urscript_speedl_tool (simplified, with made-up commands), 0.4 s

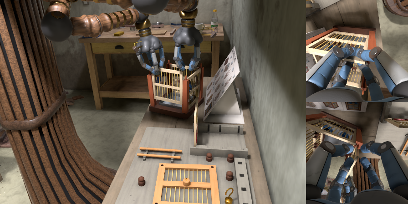R 131 395 1168, -3 100 3, -81 -1 -58, 32, tips 0 -26 179, 25 0 179, 0 26 179, -26 0 178. L -18 442 1245, 19 98 -11, -95 15 -27, 0, tips 0 3 175, 7 -2 177, 0 -12 179, -8 -7 174. Camera 673, -3 44 90, 100 7 0

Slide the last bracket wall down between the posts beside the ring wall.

right: speedl(in_tool([0.000, 0.010, 0.054, -0.02, -0.02, 0.07]), a=5)
right: rq_move(214)
right: set_thumb([0.000, 0.000, 0.000])
right: set_index([0.000, 0.000, 0.000])
right: set_middle([0.000, 0.000, 0.000])
right: set_ring([0.000, 0.000, 0.000])
left: speedl(in_tool([-0.001, 0.000, 0.000, 0.00, 0.00, 0.00]), a=5)
left: rq_move(255)
left: set_thumb([0.000, 0.000, 0.000])
left: set_index([0.000, 0.000, 0.000])
left: set_middle([0.000, 0.000, 0.000])
left: set_ring([0.000, 0.000, 0.000])
